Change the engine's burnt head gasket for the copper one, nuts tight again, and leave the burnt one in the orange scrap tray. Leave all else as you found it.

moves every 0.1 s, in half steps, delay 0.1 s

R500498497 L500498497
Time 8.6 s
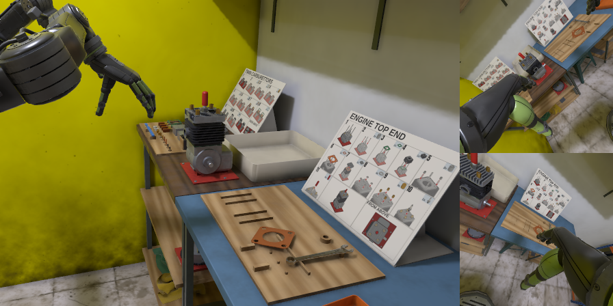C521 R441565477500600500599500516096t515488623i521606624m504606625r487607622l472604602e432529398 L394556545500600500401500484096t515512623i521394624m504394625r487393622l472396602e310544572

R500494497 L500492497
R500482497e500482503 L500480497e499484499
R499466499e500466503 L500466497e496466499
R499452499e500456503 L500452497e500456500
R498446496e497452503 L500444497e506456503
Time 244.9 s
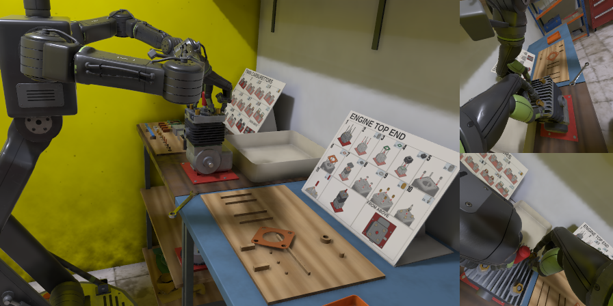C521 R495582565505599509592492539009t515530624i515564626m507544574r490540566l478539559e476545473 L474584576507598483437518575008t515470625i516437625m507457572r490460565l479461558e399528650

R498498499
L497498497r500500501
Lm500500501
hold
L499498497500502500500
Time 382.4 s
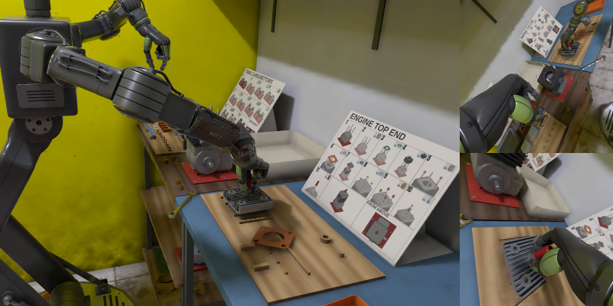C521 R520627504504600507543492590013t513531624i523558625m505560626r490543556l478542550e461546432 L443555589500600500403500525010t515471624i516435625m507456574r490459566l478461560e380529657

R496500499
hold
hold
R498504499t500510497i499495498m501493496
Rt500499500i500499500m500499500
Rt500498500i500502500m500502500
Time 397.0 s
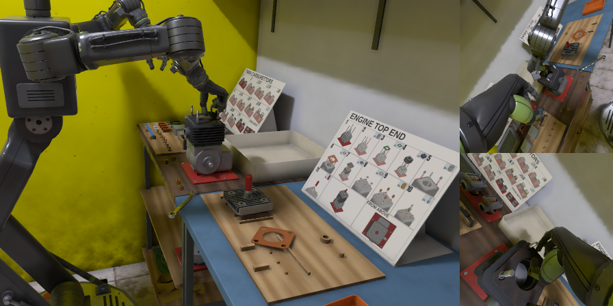C521 R492591576509600499577494564007t518531607i518561607m506545564r490543557l478542551e475521486 L443555589500600499403500525010t515471624i516435625m507456574r490459566l478461560e380529657

R499486497i500499500m500499502r500499502l500499502
Rr500499502
R499496497i500498500
Rt500502499i501497499
R499494497r499500499
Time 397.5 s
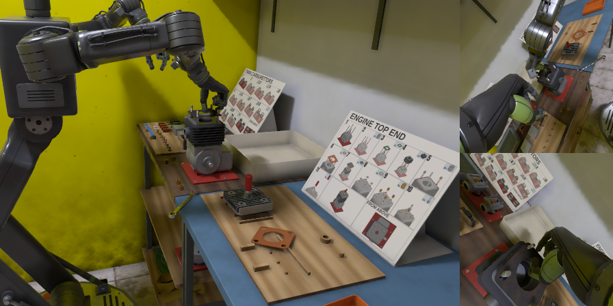C521 R492590576508600498577495564007t518530606i518561608m506544566r490542559l478541553e475520487 L443555589500600499403500525010t515471624i516435625m507456574r490459566l478461560e380529657

R499478496499502504500t500504498i501496499
R501462496500504506500
R503456497499504508500
R501458496497502508500r500500501
R501472498
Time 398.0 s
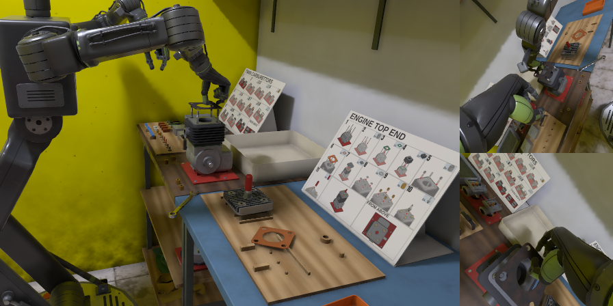C521 R493581575503600496578500562007t518531607i518561608m506544566r490542558l478541553e474516486 L443555589500600499403500525010t515471624i516435625m507456574r490459566l478461560e380529657

hold
hold
hold
hold
B501494499
B503483496
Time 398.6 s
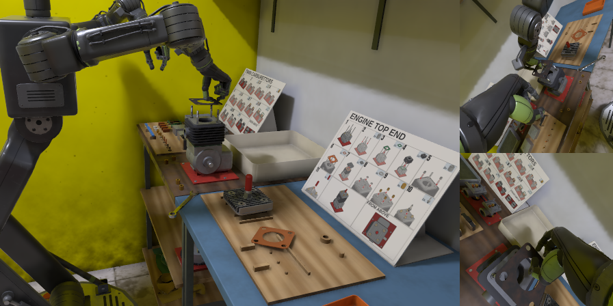C521 R493580575503600496578500562006t518531607i518561608m506544566r490542559l478541553e474516485 L443555589500600499403500525010t515471624i516435625m507456574r490459566l478461560e381529657

R501498492 B504471494
B505461491
B507452489
R498498493502500501500 B508446488
B509441488
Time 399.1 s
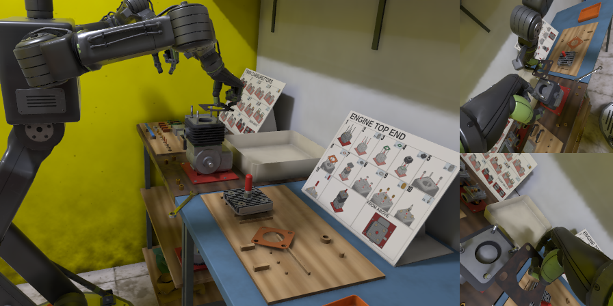C521 R506580549502600497581500559006t518531607i518561608m506544566r490542559l478541553e483516460 L457555565500600500404500528010t515471624i516435625m507456574r490459566l478461560e398528636

B509439487
B509439487
B508442487
B507447488
B507453490
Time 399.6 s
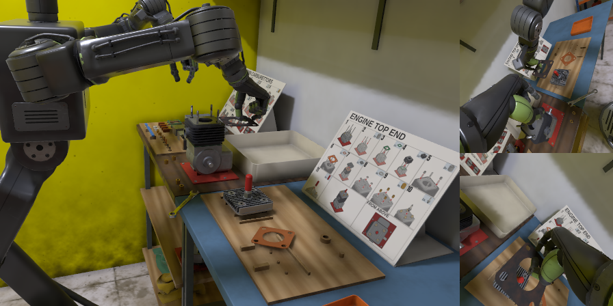C521 R522580514502600497583500555006t518531607i518561608m506544566r490542559l478541553e495516426 L474555531500600500406500533010t515471624i516435625m507456574r490459566l478461560e417529605

B506462492
B504472494
B502484496
R494496507
hold
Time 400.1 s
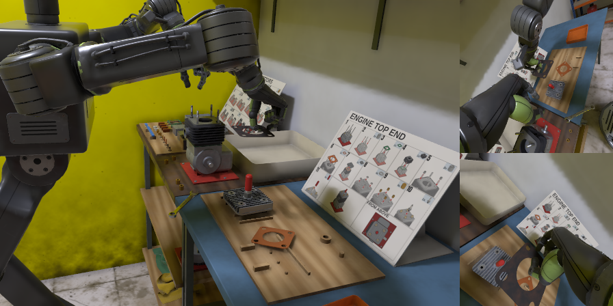C521 R528580498502600497584500554006t518531607i518561608m506544566r490542559l478541553e499516412 L480555517500600500406500535010t515471624i516435625m507456574r490459566l478461560e424529593

hold
hold
hold
hold
hold
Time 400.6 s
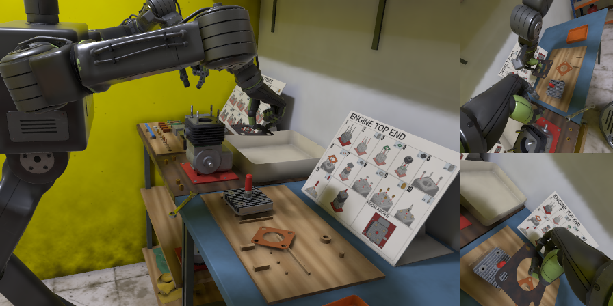C521 R528580500502600497584500554006t518531607i518561608m506544566r490542559l478541553e499516412 L480555518500600500406500535010t515471624i516435625m507456574r490459566l478461560e425529593

hold
hold
hold
R507502473
R517508442
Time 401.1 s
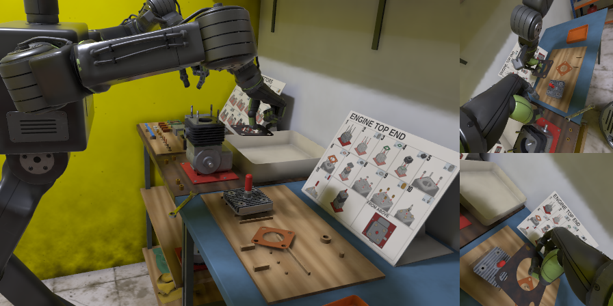C521 R528580498502600496584500554006t518531607i518561608m506544566r490542559l478541553e499516410 L480555519500600499406500535010t515471624i516435625m507456574r490459566l478461560e424529593

R525512418502498500500
R531512403e490510417
R532514397500498498500e484510416
R532514399e480514417
R532516399500498500500e475518419
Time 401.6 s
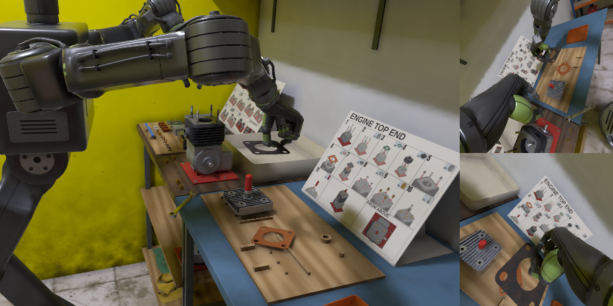C521 R537585473503600497584499555006t518531607i518561608m506544566r490542559l478541553e496520387 L480555518500600500406500535010t515471624i516435625m507456574r490459566l478461560e424529593

R532516397500498500500e471518425
R532516397e467518426
R532516397500498498500e465516434
R532516397e464514439
R532516399
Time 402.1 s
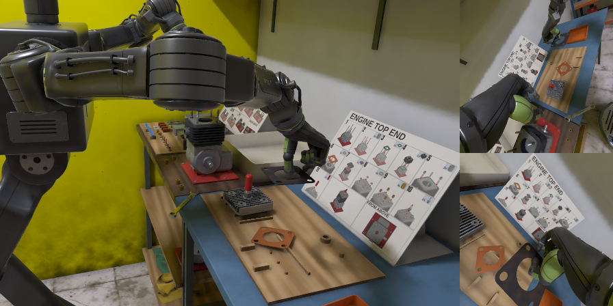C521 R547590445504600498583498556006t518531607i518561608m506544566r490542559l478541553e486524367 L480555518500600500406500535010t515471624i516435625m507456574r490459566l478461560e424529593

R533514401500498500500
R531516401
R532516399500498498500
R532514399
R532514399500498498500e479512478
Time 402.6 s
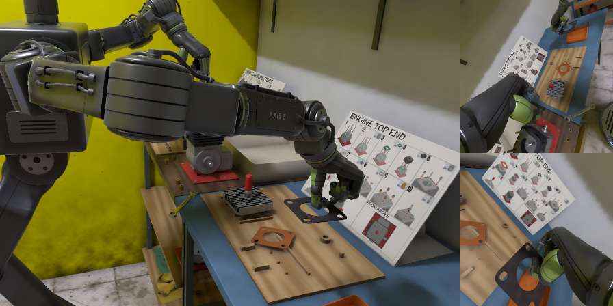C521 R557595417505600499582497557006t518531607i518561608m506544566r490542559l478541553e477530356 L480555518500600500406500535010t515471624i516435625m507456574r490459566l478461560e424529593

R534516399
R533520401
R529530408499498498500
R523554425
R515576448500498500500
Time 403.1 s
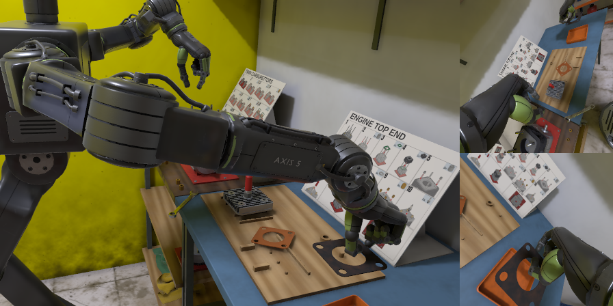C521 R566604391506600500581495558006t518531607i518561608m506544566r490542559l478541553e475537354 L480555518500600500406500535010t515471624i516435625m507456574r490459566l478461560e425529593

R507588473
R500590492e517544521
R498576501e514538520
R497554503e510530517
R498526501e507514512
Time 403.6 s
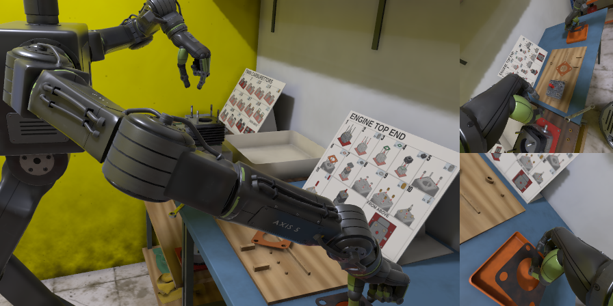C521 R567626387506600500581495559006t518531607i518561608m506544566r490542559l478541553e479548358 L480555518500600500406500535010t515471624i516435625m507456574r490459566l478461560e425529593

hold
hold
hold
R498496501
hold
R498510501500498500500
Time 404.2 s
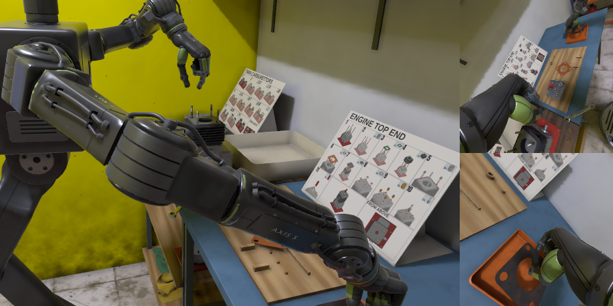C521 R567627387506600500581495559006t518531607i518561608m506544566r490542559l478541553e479548359 L480555518500600500406500535010t515471624i516435625m507456574r490459566l478461560e424529593

R497532505500496498500
R497548505499496498500
R497552505498496500500
R497542503500496500500
R496528501
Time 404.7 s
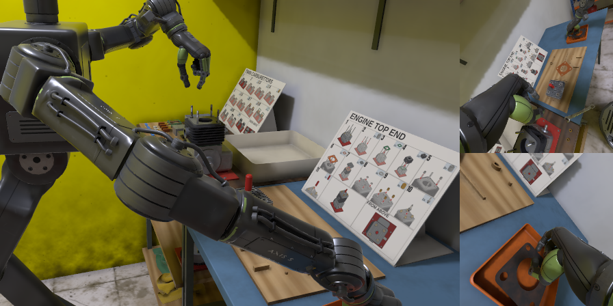C521 R567640388507600500579495562006t518531607i518561608m506544566r490542559l478541553e481557363 L480555518500600500406500535010t515471624i516435625m507456574r490459566l478461560e424529593

R496514501
hold
R498498501
hold
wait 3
R497496503
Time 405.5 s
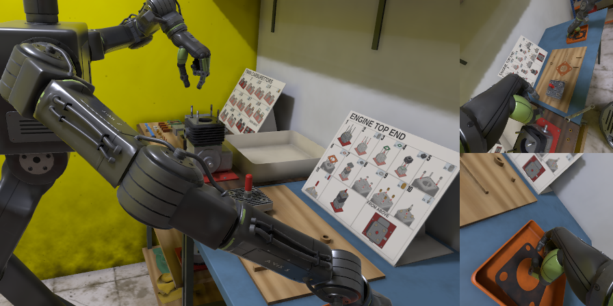C521 R567642388507600500579494562006t518531607i518561608m506544566r490542559l478541553e481559364 L480555518500600500406500535010t515471624i516435625m507456574r490459566l478461560e424529593

hold
hold
R498496501
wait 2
R498498500
R498500500
R498502501
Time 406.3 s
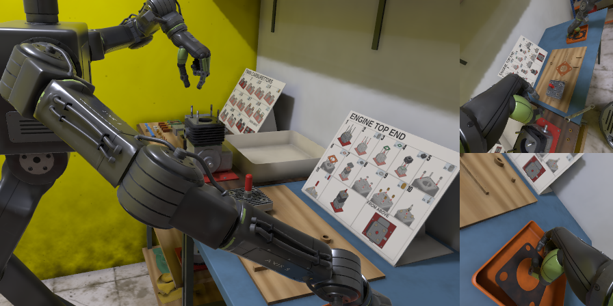C521 R567642389507600500579494562006t518531607i518561608m506544566r490542559l478541553e481559364 L480555518500600500406500535010t515471624i516435625m507456574r490459566l478461560e424529593

hold
hold
Rt501503498i500497499
Rt500501500i500499500
Rt500499500i500501500
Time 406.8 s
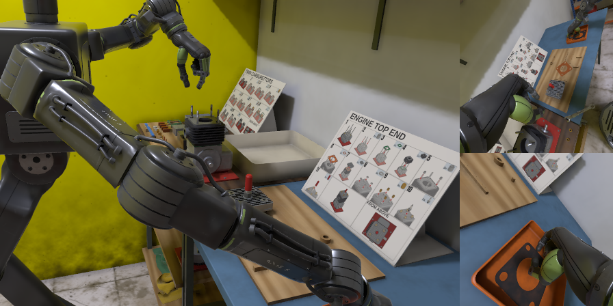C521 R567642389507600500579494562006t518531606i518561608m506544566r490542559l478541553e481559365 L480555518500600500406500535010t515471624i516435625m507456574r490459566l478461560e425529593

Rt500496501i500503500
Rt500494501i500506500
Rt499492502i499508500m500500504r500500502l501499502
Rt499493501i499507500m500500506l501499504
Rt499494500i498506500m500500506
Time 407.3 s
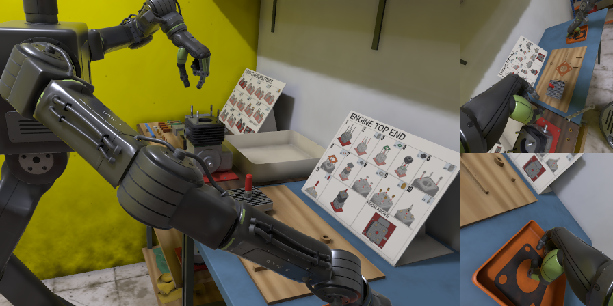C521 R567642388507600500579494562015t517526606i518567607m506544570r490541561l479540555e481559365 L480555518500600500406500535010t515471624i516435625m507456574r490459566l478461560e425529593

Rm500500504r500500502l500499504
Rt500498500i499502500m500500503r500499505
Rt501505499i501494498m500500501r500499503l500500501
Rt501514497i502486495m500500497r500500499l501501498
Rt502521492i504480490
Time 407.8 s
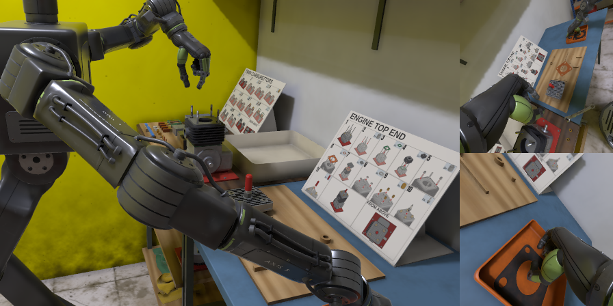C521 R567642388507600500579495562010t517528605i518563605m506543573r490541564l478539558e481559365 L480555518500600500406500535010t515471624i516435625m507456574r490459566l478461560e425529593

Rt500497501i499505502m500500501r500500502l501500501
Rt500494502i498507503m500500502r500499503l500500502
Ri498508503m500500503r500500502
Rt500494503r500500501l500500501
hold
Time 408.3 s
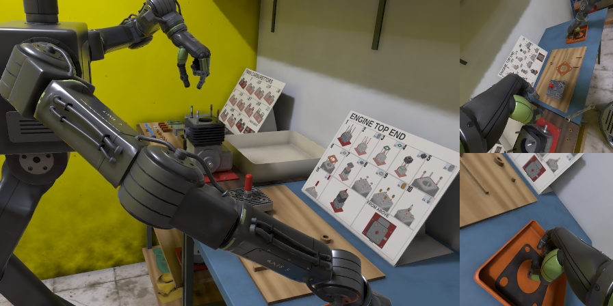C521 R567642389507600500579494562015t517526606i517569608m506543574r490540566l478539559e481559365 L480555518500600500406500535010t515471624i516435625m507456574r490459566l478461560e424529593

hold
hold
R498484501t500495501i499503500
R498464501
R498438500i500501500e499454479
R495422505500498500500t500501500i500499500
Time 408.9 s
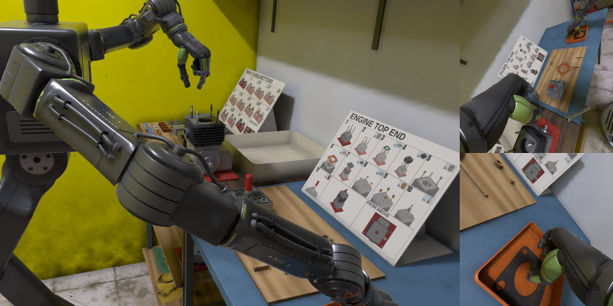C521 R567637389507600500579495562022t517521607i517572608m506543574r490540566l479539560e480553362 L480555518500600500406500535010t515471624i516435625m507456574r490459566l478461560e425529593

R487420526500492500500t500503499
R479432550500486500500
R472456578500480502500
R466482597498474501500
R461496606498470501500e520490519
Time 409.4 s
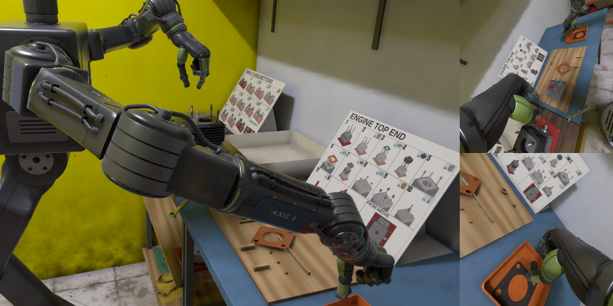C521 R562621402507600500570495571019t517523606i517571608m506543574r490540566l479539560e480544359 L480555518500600500406500535010t515471624i516435625m507456574r490459566l478461560e425529593

R461498608500470500500e525494525
R461498608500470500500e526496529
R461498606500472502500
R461494606500472502500
R461496606500470502500
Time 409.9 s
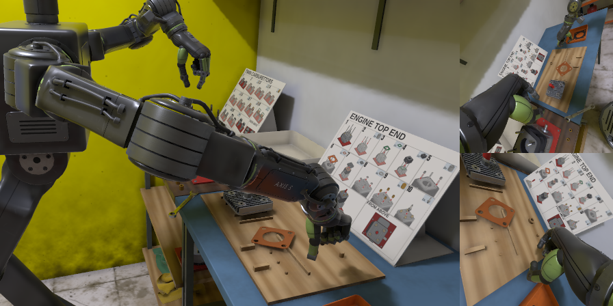C521 R552621431506600500548497588019t517523606i517571608m506543574r490540566l479539560e487543367 L480555518500600500406500535010t515471624i516435625m507456574r490459566l478461560e425529593

R461498606500470500500e534502552
R461498606500470500500
R462496604498472500500
R462500604498472501500
R464512594500474502500e526516568
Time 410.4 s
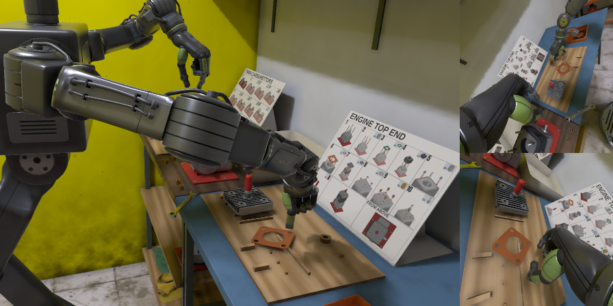C521 R541621460505600500521499598019t517523606i517571608m506543574r490540566l479539560e495544382 L480555518500600500406500535010t515471624i516435625m507456574r490459566l478461560e425529593

R470526579500478500500e521524565
R482542547500486500500e509532546
R492548515
R499528498
hold
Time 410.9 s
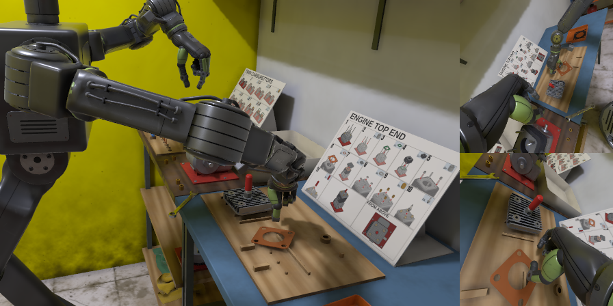C521 R536631474504600500507500600019t517523606i517571608m506543574r490540566l479539560e498551393 L480555518500600499406500535010t515471624i516435625m507456574r490459566l478461560e425529593

R499498498
hold
hold
hold
hold
R499498496
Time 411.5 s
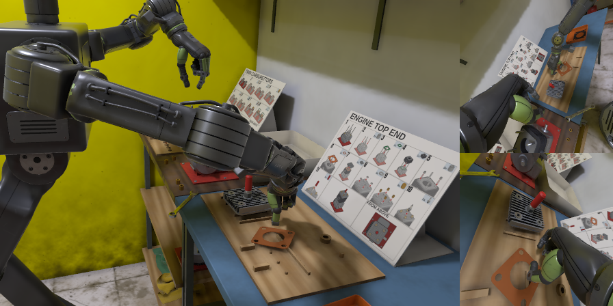C521 R536631474504600501508499600019t517523606i517571608m506543574r490540566l479539560e498551393 L480555518500600500406500535010t515471624i516435625m507456574r490459566l478461560e424529593

hold
hold
hold
R497516497502500499500
R495534497504500499500
R493536496
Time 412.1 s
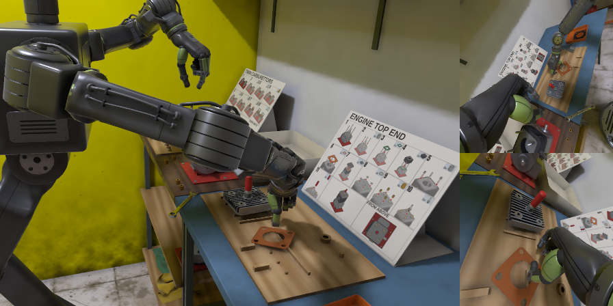C521 R536634474505600502508498600019t517523606i517571608m506543574r490540566l479539560e497555392 L480555518500600500406500535010t515471624i516435625m507456574r490459566l478461560e424529593

R495526497502500499500
R499518498502500499500
R498514500
hold
hold
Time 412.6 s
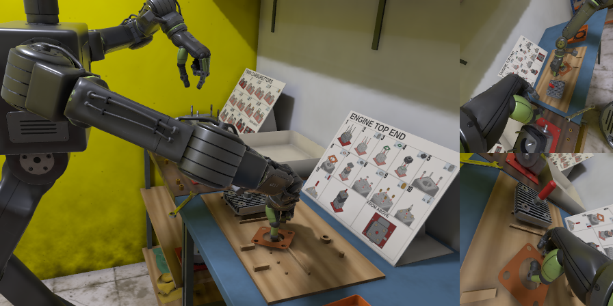C521 R536640473505600503507496600019t517523606i517571608m506543574r490540566l479539560e496559393 L480555518500600500406500535010t515471624i516435625m507456574r490459566l478461560e425529593

R499498498
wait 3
Rt500503500i501494500
hold
Rt500503500i501494500
Rt500503500i500494500
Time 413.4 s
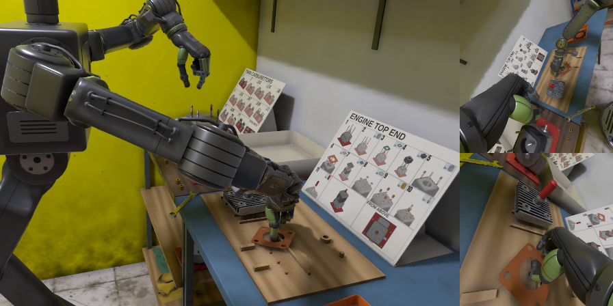C521 R536640473505600503508496600013t517526606i518565608m506543574r490540566l479539560e496559393 L480555518500600500406500535010t515471624i516435625m507456574r490459566l478461560e425529593

Ri500494500
Rt501503500i501494500
Rt500499500i500499499
Rt500501499i500498498m500500499r500500499l500500499
Rt500504498i501496497m500500497r500500497l500500497
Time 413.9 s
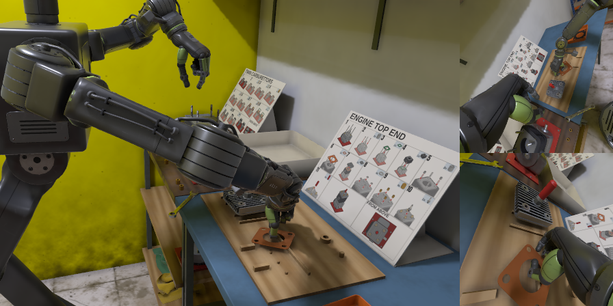C521 R536640473505600503508496600010t517528607i518561608m506543574r490540566l478539560e496559393 L480555518500600500406500535010t515471624i516435625m507456574r490459566l478461560e425529593

Rl501500497
Rt500505498i501493497m500500497r500500497
Rm500500497r500500497l501501498
Rm500500497l501501498
Rt501503499m500500497r500500497l500500498
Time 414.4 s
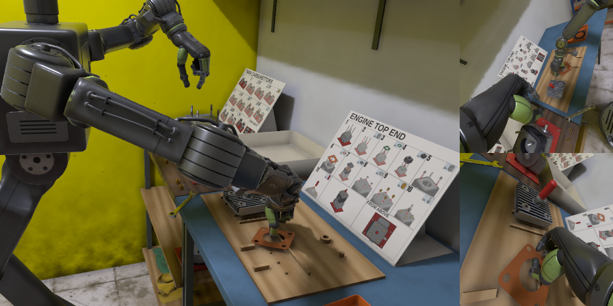C521 R536640473505600503508496600007t517531606i518562609m506543569r490540561l479540555e496559393 L480555518500600500406500535010t515471624i516435625m507456574r490459566l478461560e425529593

Rm500500497r500500497l500500498
R498498500
R498496500m500500497r500501497l500501498
R498492500
R498486500
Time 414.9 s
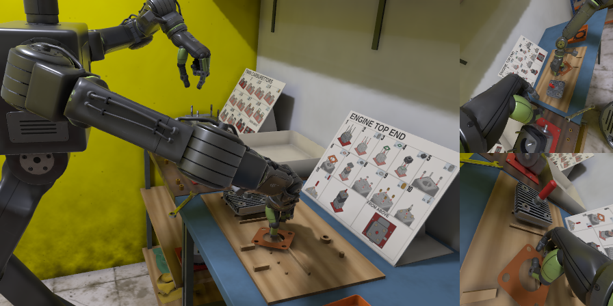C521 R536640473505600503507496600007t517531606i518562609m506544565r490541557l478541552e496558392 L480555518500600500406500535010t515471624i516435625m507456574r490459566l478461560e425529593

R498480500m500501498r500501499l500501499
R498476500
R498468500e505478497
R498458500t500504497r499501499l500500499e507468496
R498462500
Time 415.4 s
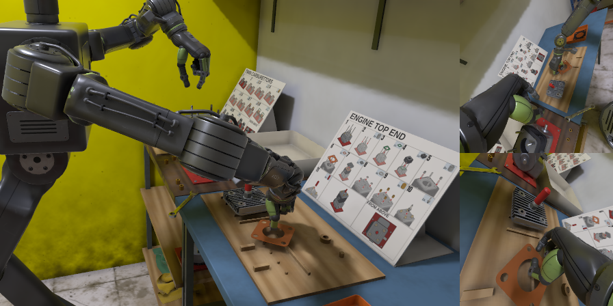C521 R536632473505600504507496600008t518530607i518561608m506545563r490542556l478542551e497553391 L480555518500600500406500535010t515471624i516435625m507456574r490459566l478461560e424529593

hold
R498494500
hold
R498496500
R498482501
R497456503
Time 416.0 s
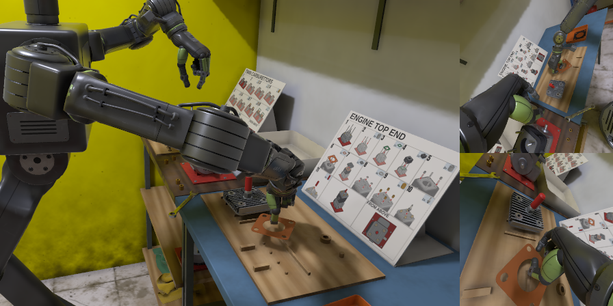C521 R536629473505600503507496600008t518530607i518561608m506545563r489542556l478542551e497551390 L480555518500600500406500535010t515471624i516435625m507456574r490459566l478461560e425529593

R494430507
R491410510
R493398513500502500500e505438497
R492396516500506502500e502432499 Le500498500
R488402522500516502500e500428502
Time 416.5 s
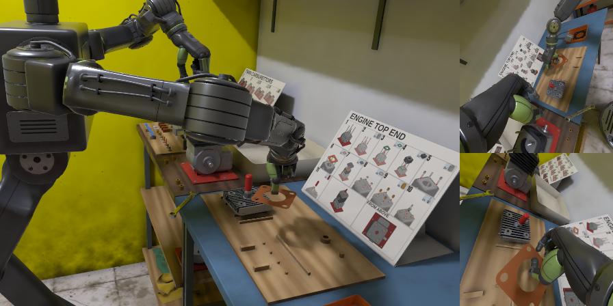C521 R534605477505600503510496599008t518530607i518561608m506545563r489542556l478542551e498536388 L480555518500600500406500535010t515471624i516435625m507456574r490459566l478461560e424528593

R485414527498530501500
R484424531498538500500
R484442529500540500500
R484454529500544502500
R484458529500546502500e492432548
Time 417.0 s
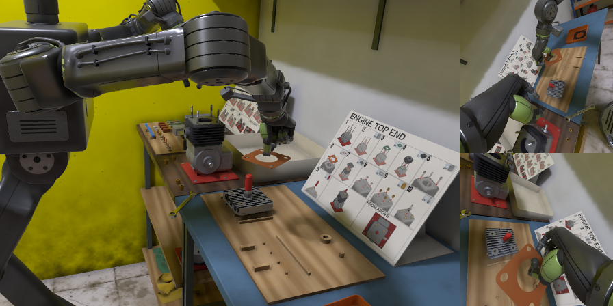C521 R530588484505600500542498591008t518530607i518561608m506545563r489542556l478542551e497515394 L480555518500600500406500535010t515471624i516435625m507456574r490459566l478461560e424528593

R484458531498550501500
R483458535498556501500
R483458537500556500500
R483458533500552500500
R486470523500540500500e489472551
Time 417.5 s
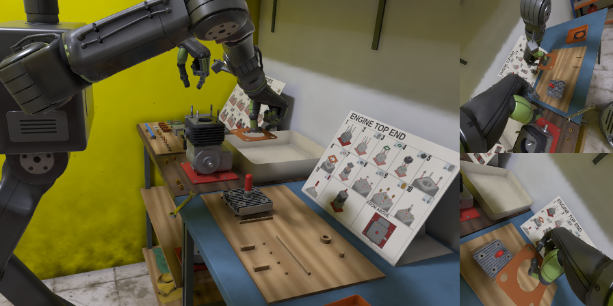C521 R526577494503600497580499560008t518530607i518561608m506545563r489542556l478542551e494501409 L480555518500600500406500535010t515471624i516435625m507456574r490459566l478461560e424528593

R493486511500520500500
R498496500t499504497r500501500
hold
hold
hold
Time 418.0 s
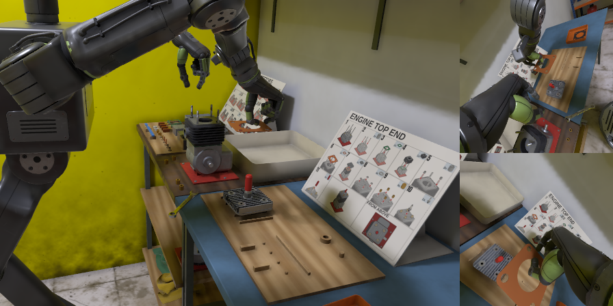C521 R526576495503600496585499552008t517530607i518561608m506545563r490543556l478542551e493499412 L480555518500600500406500535010t515471624i516435625m507456574r490459566l478461560e425528593

hold
R497498497
hold
hold
hold
B499505501
